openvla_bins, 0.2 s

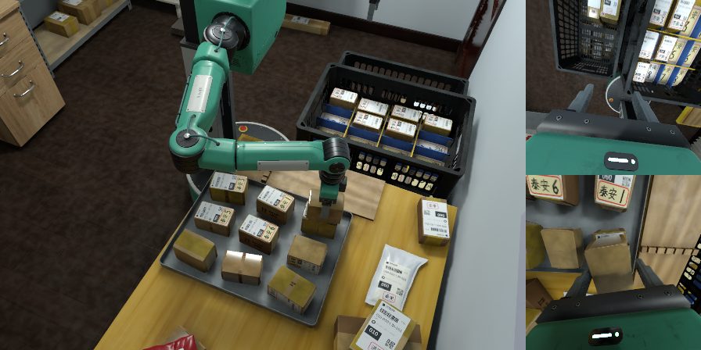R 184 78 1234, 0 61 79, 17 -78 60, 82. L 411 -611 1574, 0 61 79, -39 73 -56, 74. Base. Camera 1916, 0 -61 -79

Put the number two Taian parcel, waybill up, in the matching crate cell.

128 129 128 128 128 128 181 128 128 128 128 128 128 190 128 128 128
